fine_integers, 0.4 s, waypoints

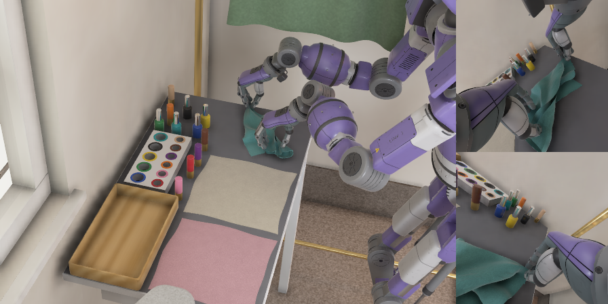R 518 -311 32, 1 0 -100, 99 -16 1, 0, tips 16 34 124, 20 49 125, 4 47 125, -13 47 121. L 432 -129 35, 0 -1 -100, -99 17 0, 32, tips 15 -23 124, 21 -70 125, 4 -70 125, -12 -71 122. Base. Camera 477 1466 1281, 4 -78 -63, -100 -9 4
51844,-31052,3231,23900,20311,61,0,1550,3384,12394,2004,4900,12503,429,4713,12507,-1267,4740,12111,43246,-12878,3453,20263,-23938,59,3249,1525,-2294,12438,2074,-7038,12508,407,-7050,12529,-1226,-7067,12162,0,0,0

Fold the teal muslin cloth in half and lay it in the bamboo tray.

51839,-31051,3233,24043,20273,104,0,1609,4405,12106,1971,4165,12209,459,4340,12306,-1266,4733,12112,43439,-12757,4383,20278,-23955,-71,3208,1533,-2295,12453,2072,-7100,12488,403,-7052,12534,-1220,-7089,12135,0,0,0
